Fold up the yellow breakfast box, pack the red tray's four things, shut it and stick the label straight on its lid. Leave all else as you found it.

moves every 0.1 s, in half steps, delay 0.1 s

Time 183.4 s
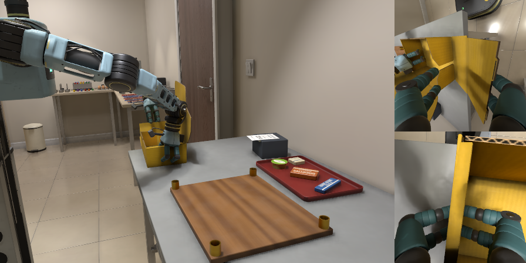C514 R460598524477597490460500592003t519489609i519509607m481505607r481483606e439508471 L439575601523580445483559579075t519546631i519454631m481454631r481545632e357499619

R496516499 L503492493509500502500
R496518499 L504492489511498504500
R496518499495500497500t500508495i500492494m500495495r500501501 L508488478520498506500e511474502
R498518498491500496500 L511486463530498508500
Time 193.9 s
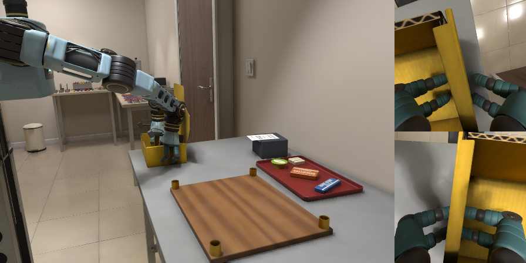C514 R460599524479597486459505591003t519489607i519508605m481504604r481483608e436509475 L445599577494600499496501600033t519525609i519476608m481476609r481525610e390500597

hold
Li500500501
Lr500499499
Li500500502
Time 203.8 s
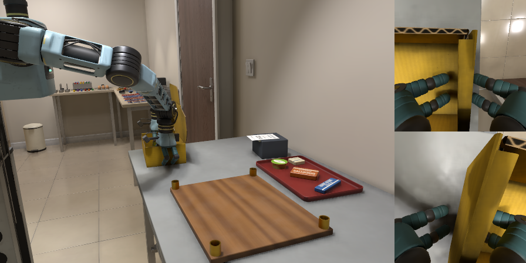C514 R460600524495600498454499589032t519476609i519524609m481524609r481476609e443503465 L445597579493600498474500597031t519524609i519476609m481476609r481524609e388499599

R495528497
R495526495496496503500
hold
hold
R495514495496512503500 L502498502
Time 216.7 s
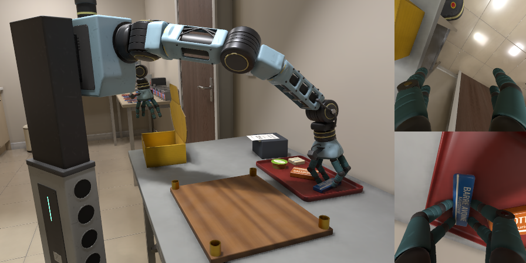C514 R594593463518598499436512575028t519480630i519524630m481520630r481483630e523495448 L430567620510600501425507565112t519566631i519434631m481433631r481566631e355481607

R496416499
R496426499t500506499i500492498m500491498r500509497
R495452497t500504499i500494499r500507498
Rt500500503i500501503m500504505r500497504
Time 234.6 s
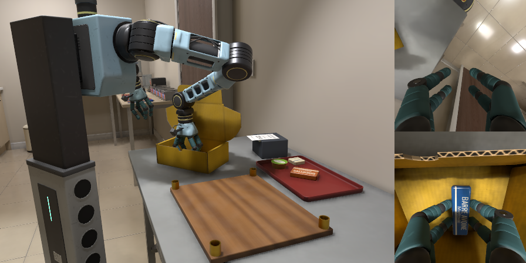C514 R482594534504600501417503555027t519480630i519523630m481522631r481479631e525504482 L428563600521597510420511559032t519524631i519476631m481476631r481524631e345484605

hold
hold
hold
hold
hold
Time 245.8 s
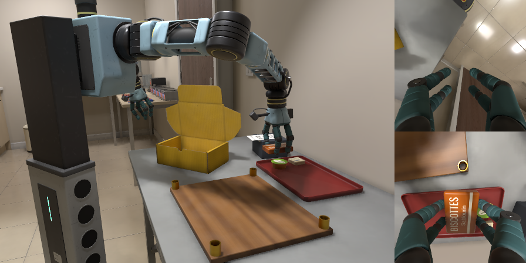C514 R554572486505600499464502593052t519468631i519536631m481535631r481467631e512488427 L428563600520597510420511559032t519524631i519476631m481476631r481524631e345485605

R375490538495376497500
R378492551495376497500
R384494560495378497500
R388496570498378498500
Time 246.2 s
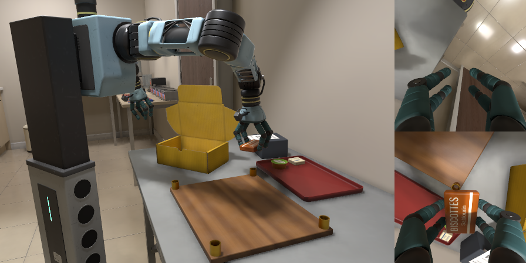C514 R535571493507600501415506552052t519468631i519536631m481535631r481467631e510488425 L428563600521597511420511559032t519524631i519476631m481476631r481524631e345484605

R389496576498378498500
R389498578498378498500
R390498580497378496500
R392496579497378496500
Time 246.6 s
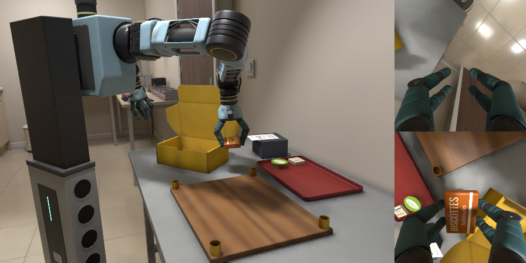C514 R519571505507600504401508490052t519468631i519536631m481535631r481467631e515488432 L428563600521597511420511559032t519524631i519476631m481476631r481524631e345484605

R392496579497378496500
R394502579498378498500e550514604
R397514576496384499500e548514615
R422548559494412501500
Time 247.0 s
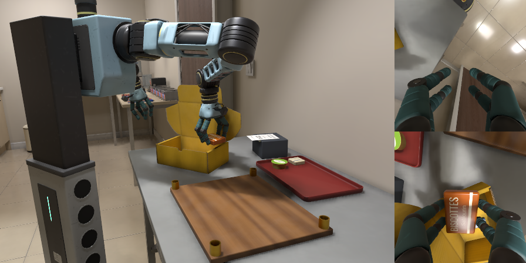C514 R503571518506600506427508432052t519468631i519536631m481535631r481467631e523491446 L428563600521597511420511559032t519524631i519476631m481476631r481524631e345484605

R453582538493444504500
R478612521489472508500
R494620509489488508500
R499602504
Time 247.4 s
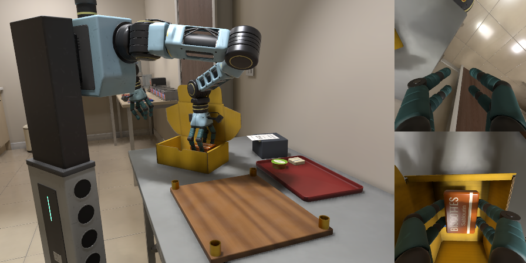C514 R497585523502600501446502416052t519468631i519536631m481535631r481467631e527496461 L428563600521597511420511559032t519524631i519476631m481476631r481524631e345484605

R500574500
R500542498
hold
hold
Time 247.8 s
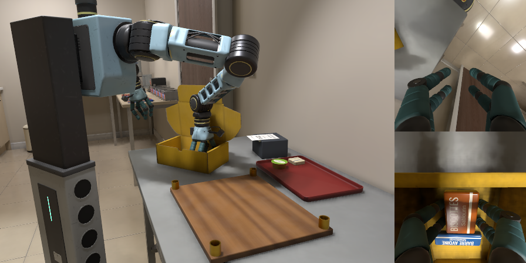C514 R497595523500600500446500416052t519468631i519536631m481535631r481467631e526499465 L428563600521597511420511559032t519524631i519476631m481476631r481524631e345484605

R500502498
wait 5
R500498500
hold
hold
hold
Rt500506499i500490499m500490499r500510498
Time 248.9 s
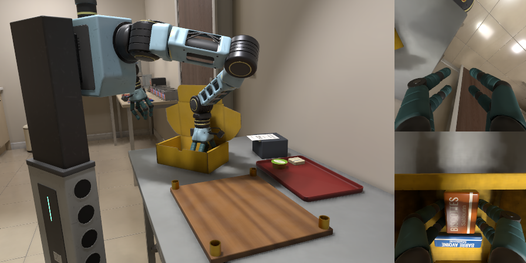C514 R497595523501600500446500416054t519467631i519537631m481536631r481466631e526499465 L428563600521597510420511559032t519524631i519476631m481476631r481524631e345484605

Rt500502500i500497500m500497500r500503500
R500500498t500499500i500501500m500501500r500499500
Rt500497500i500503500m500503500r500497500
Rt500495500i500505500m500505500r500495500
Rt500493500i500505500m500505500r500494500
Rt500495500i500503500r500496500
Ri500499500m500501500
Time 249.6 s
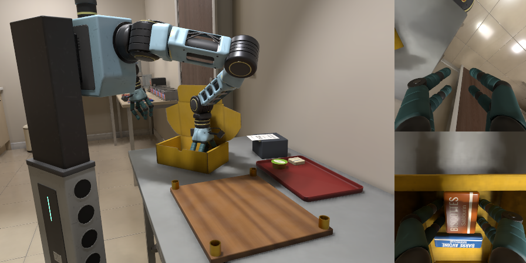C514 R497595523501600500446500416065t519460631i519542631m481541631r481460631e526499465 L428563600521597510420511559032t519524631i519476631m481476631r481524631e345484605

R498496498m500499500
R498482498
R498462498
R497424496505500497500
R498392492509502494500
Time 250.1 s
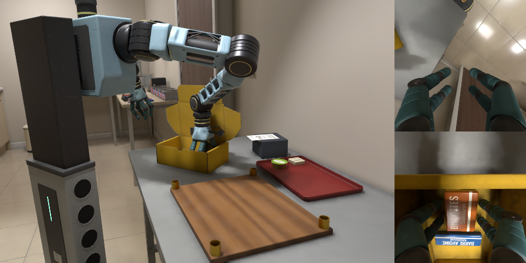C514 R497592523501600500446501416064t519460631i519540631m481540631r481460631e526498463 L428563600521597510420511559032t519524631i519476631m481476631r481524631e345484605

R517378474511508494500
R542386455509518494500
R579420429505530497500
R611454406502542500500
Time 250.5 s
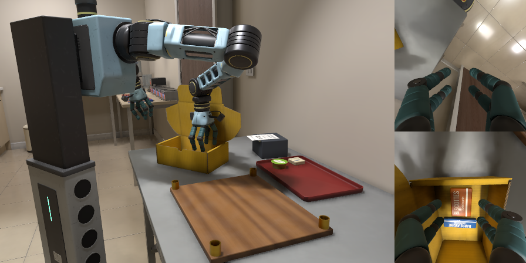C514 R501575519504600505442507419064t519460631i519540631m481540631r481460631e523491447 L428563600521597510420511559032t519524631i519476631m481476631r481524631e345484605

R635480393498550502500
R646494385497554505500
R652498385497556505500e441490418
R656500395497560505500e457496448
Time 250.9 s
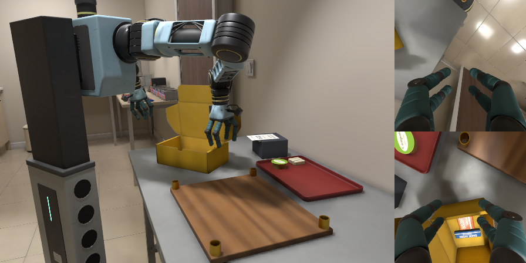C514 R521571504503600505423506436064t519460631i519540631m481540631r481460631e513488429 L428563600521597510420511559032t519524631i519476631m481476631r481524631e345484605

R663504430496564503500
R669510476496566503500
R664516534496566503500
R650522578496560503500
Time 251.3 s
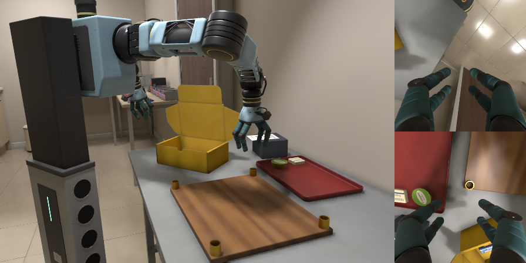C514 R546572493501600502407502464064t519460631i519540631m481540631r481460631e515488431 L428563599521597511420511559032t519524631i519476631m481476631r481524631e345485605

R616540591496548501500e574512642
R581556577498534500500
R545548550500522498500
hold
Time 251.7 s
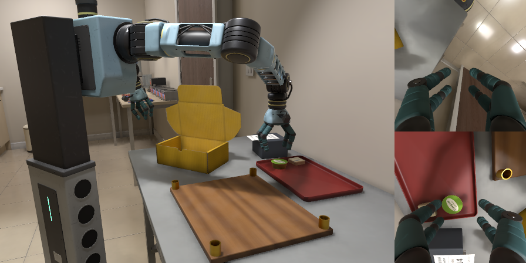C514 R564579505499600500401499488064t519460631i519540631m481540631r481460631e524491450 L428563600521597511420511559032t519524631i519476631m481476631r481524631e345484605

R506512511
hold
R498500502500500498500
hold
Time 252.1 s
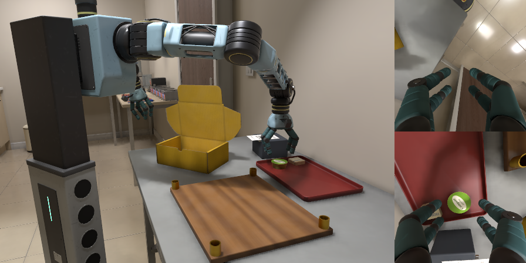C514 R566582507500600500400500492064t519460631i519540631m481540631r481460631e525491452 L428563600521597511420511559032t519524631i519476631m481476631r481524631e345484605

R498504500
R500528498
R499554496
R500566498
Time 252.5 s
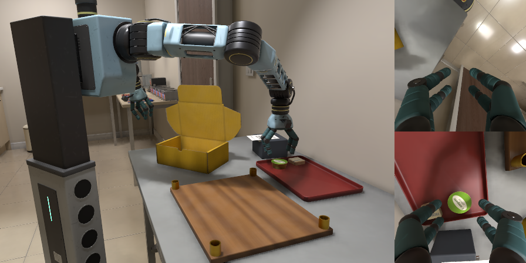C514 R566584507500600500400500492064t519460631i519540631m481540631r481460631e525492454 L428563600521597511420511559032t519524631i519476631m481476631r481524631e345484605

R500562498
R500546498
R498532498
hold
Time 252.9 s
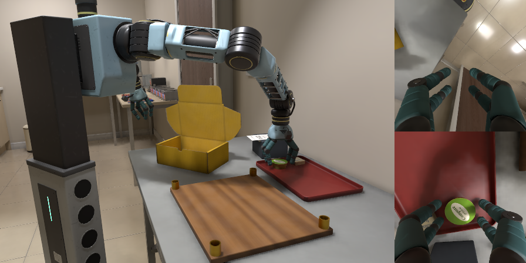C514 R566593507500600500400500492064t519460631i519540631m481540631r481460631e526495458 L428563600521597511420511559032t519524631i519476631m481476631r481524631e345484605

hold
hold
hold
Rt500505500i500495500m500495500r500505500
hold
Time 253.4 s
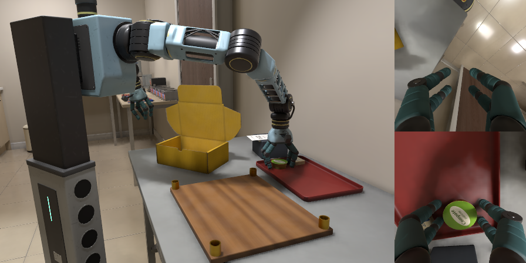C514 R566595507500600500400500492064t519460631i519540631m481540631r481460631e526496458 L428563600521597511420511559032t519524631i519476631m481476631r481524631e345484605

Rt500505500i500495500m500495500r500505500
Rt500505500i500495500m500495500r500505500
Rt500505500i500495500m500495500r500505500
Rt500505500i500495500m500495500r500505500
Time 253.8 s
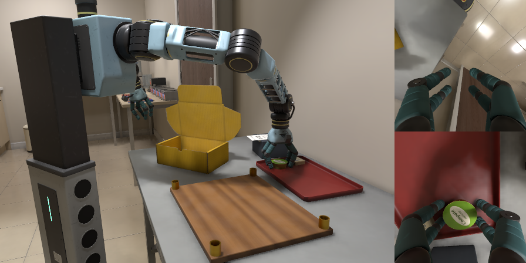C514 R566595507500600500400500492051t519466631i519534631m481534631r481466631e526496458 L428563600521597511420511559032t519524631i519476631m481476631r481524631e345484605

Rt500505500i500495500m500495500r500505500
Rt500505500i500495500m500495500r500505500
Rt500505500i500495500m500495500r500505500
Rt500505500i500495500m500495500r500505500
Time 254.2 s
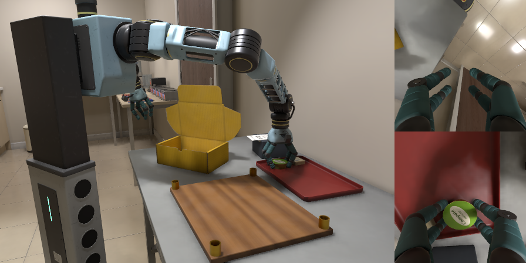C514 R566595507500600500400500492040t519472631i519529631m481529631r481471631e526496458 L428563600521597511420511559032t519524631i519476631m481476631r481524631e345484605

Rt499500500i500495500m500499500r500505500
Rt500502499i500496499m500496499r500503499
Rt500505499i500492498m500491498r500508498
Rt500509497i500487496m500486496r500513496
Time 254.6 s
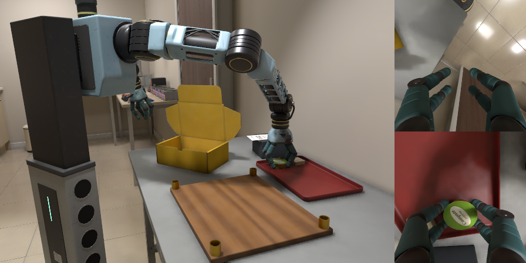C514 R566595507500600500400500492037t518474631i519527631m481527631r481473631e526496458 L428563600521597511420511559032t519524631i519476631m481476631r481524631e345484605

Rt500509498i500487496m500486496r500513496
hold
hold
Rm500488497
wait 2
R498496498
R498484498
R498468498
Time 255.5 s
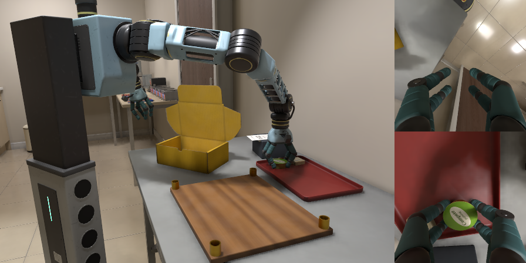C514 R566595507500600500400500492033t519476630i519525631m481525631r481475631e526495458 L428563600521597511420511559032t519524631i519476631m481476631r481524631e345484605

R498438500
R498418498
R498428498
hold
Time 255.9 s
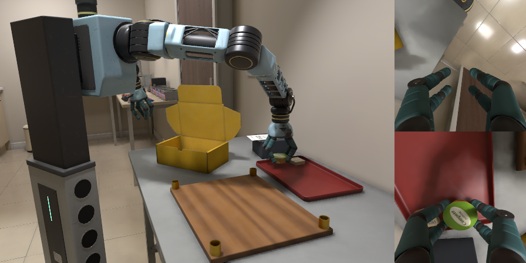C514 R566586507500600500400500492033t519476630i519525631m481525631r481475631e525492453 L428563600521597511420511559032t519524631i519476631m481476631r481524631e345484605

hold
hold
R498496500
hold
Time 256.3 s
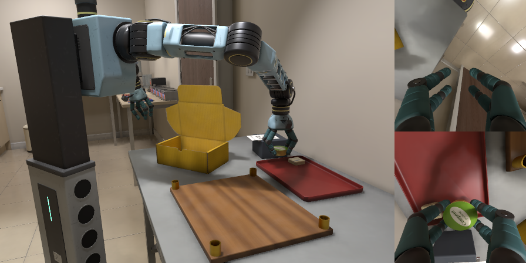C514 R566582507500600500400500492033t519476630i519525631m481525631r481475631e525492452 L428563600521597510420511559032t519524631i519476631m481476631r481524631e345484605

R493492497
R480464484500494500500
R462438465500488498500
R432434434502478498500
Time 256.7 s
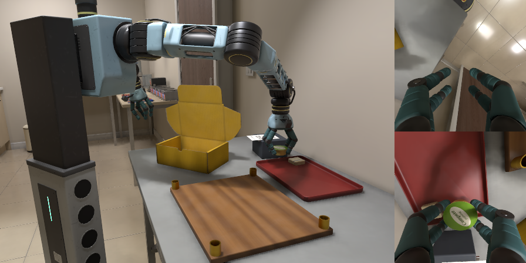C514 R565580506500600500400500491033t519476630i519525631m481525631r481475631e524490448 L428563600521597510420511559032t519524631i519476631m481476631r481524631e345484605

R398448410502470498500
R366466415502462498500
R345478440502456498500e425494393
R336486488502454498500e448498433
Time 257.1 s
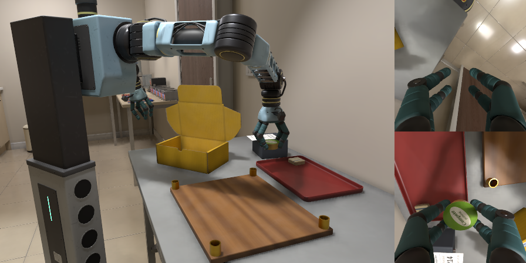C514 R550572494502600501403502476033t519476630i519525631m481525631r481475631e514488430 L428563599521597511420511559032t519524631i519476631m481476631r481524631e345484605

R334490536502454498500e481504477
R337492574502456498500
R341494593502458500500
R345496601502458500500
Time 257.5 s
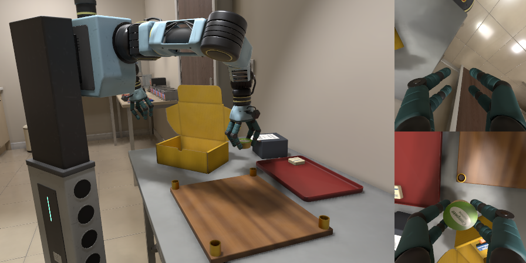C514 R526571499504600502412505453033t519476630i519525631m481525631r481475631e513488429 L428563600521597511420511559032t519524631i519476631m481476631r481524631e345484605

R345496603502458500500
R345496603504458499500
R346496605504458499500e564512663
R346498605504460499500e550514688
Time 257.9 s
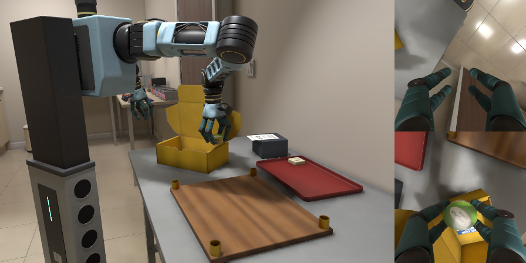C514 R504570515505600504424506436033t519476630i519525631m481525631r481475631e523491447 L428563600520597511420510559032t519524631i519476631m481476631r481524631e345484605

R348500604502460498500
R355510599502462500500
R367526590500464500500
R403558567497474505500
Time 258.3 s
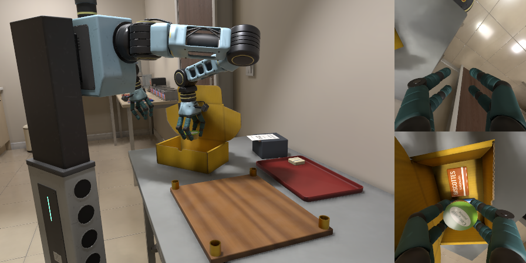C514 R482571531505600505439508421033t519476630i519525631m481525631r481475631e527494477 L428563600520597511420510559032t519524631i519476631m481476631r481524631e345484605

R441588543493484506500
R474608522491494508500
R492614510491498508500
R498596502
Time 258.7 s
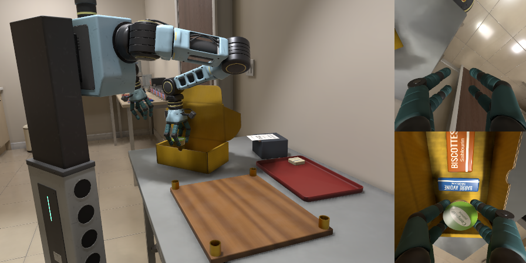C514 R472584538503600502446503416033t519476630i519525631m481525631r481475631e523502490 L428563600521597511420511559032t519524631i519476631m481476631r481524631e345484605

R500570500
R500540498
hold
hold
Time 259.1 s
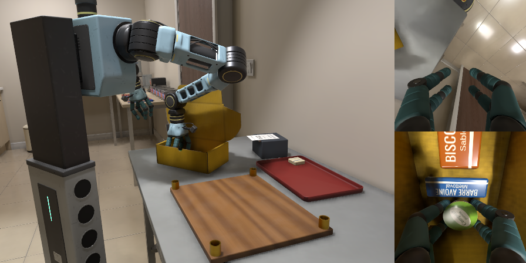C514 R472594539501600500446500416033t519476630i519525631m481525631r481475631e522506492 L428563600521597510420511559032t519524631i519476631m481476631r481524631e345484605

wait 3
Rt500504500i500494499m500494499r500506499
Rt500499500i500499500m500499500r500499500
Rt500498500i500502500m500502500r500498500
Rt500496500i500504500m500504500r500496500 L500498498
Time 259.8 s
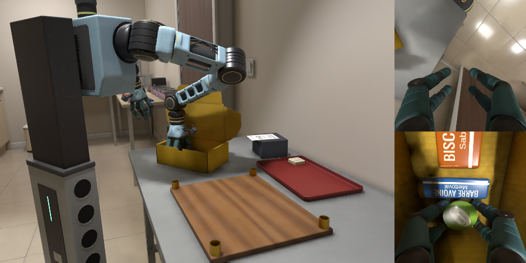C514 R472595539501600500446500416036t519474631i519526631m481526631r481473631e522506491 L428563600521597510420511559032t519524631i519476631m481476631r481524631e345484605

Rt500491500i500510500m500510500r500491500
Rt500490500m500510500r500491500
Rt500494500m500506500r500494500
Ri500503500
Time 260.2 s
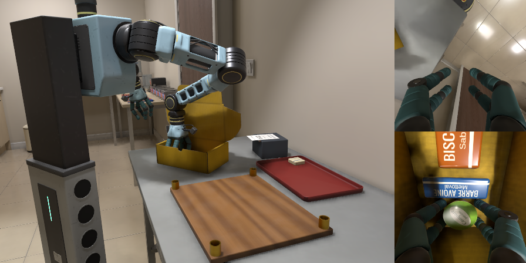C514 R472595539501600500446500416053t519465631i519534631m481535631r481465631e522506491 L428563600521597510420511559032t519524631i519476631m481476631r481524631e345484605

R500490498i500501500
R500474498
R499442496504500499500
R497404495507500496500e517452484
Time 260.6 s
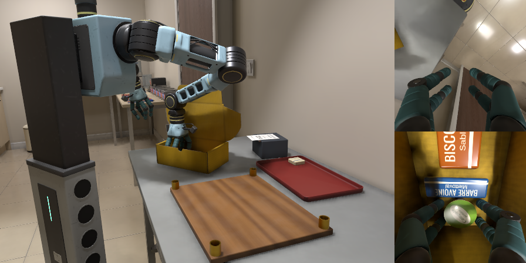C514 R472592539501600500446501416055t519464631i519536631m481536631r481464631e522505491 L428563600521597510420511559032t519524631i519476631m481476631r481524631e345484605

R511382482511502494500
R535382462511506492500
R573406438507512494500
R609442413504520497500
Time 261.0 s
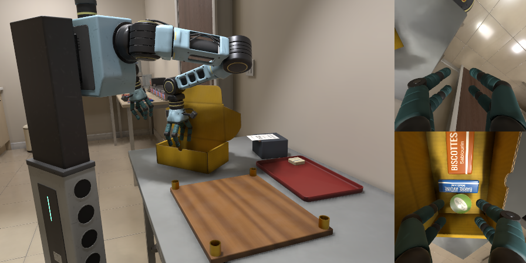C514 R477575535504600506444507418055t519464631i519536631m481536631r481464631e527495481 L428563600521597510420511559032t519524631i519476631m481476631r481524631e345484605

R636472395500524500500
R650490386498526502500
R656496383496528503500
R658498382496528501500
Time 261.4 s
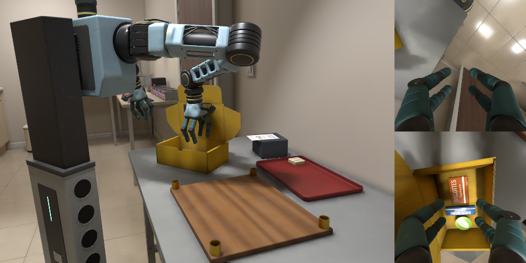C514 R498571519503600506434507425055t519464631i519536631m481536631r481464631e524491450 L428563600521597510420511559032t519524631i519476631m481476631r481524631e345484605

R657498380496528501500
R659498380496528501500
R662500383496528501500e433492410
R668500392496530501500e454500442
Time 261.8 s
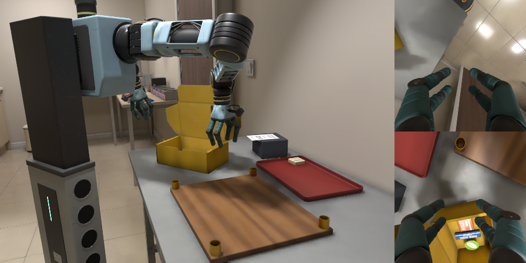C514 R522571502503600504424505436055t519464631i519536631m481536631r481464631e513488429 L428563600521597510420511559032t519524631i519476631m481476631r481524631e345484605

R674504422496530501500
R679506466496532503500
R679510517496532503500
R674510563498530500500
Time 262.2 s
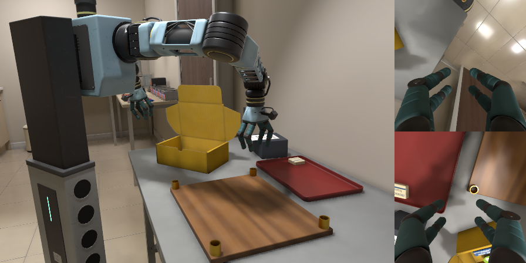C514 R549572494501600502414502449055t519464631i519536631m481536631r481464631e514489430 L428563599521597511420511559032t519524631i519476631m481476631r481524631e345484605

R666512593498530500500
R659512611498528498500
R640524606498526498500
R610544590499520496500
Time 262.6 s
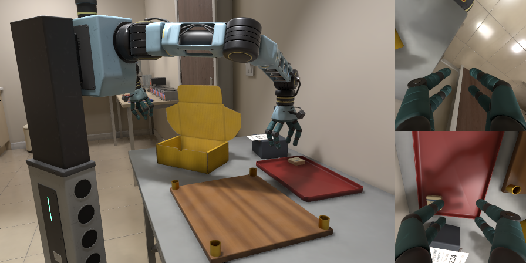C514 R574575508499600500408499462055t519464631i519536631m481536631r481464631e526490456 L428563600521597511420510559032t519524631i519476631m481476631r481524631e345484605

R572550561499514496500
R538538535
hold
hold
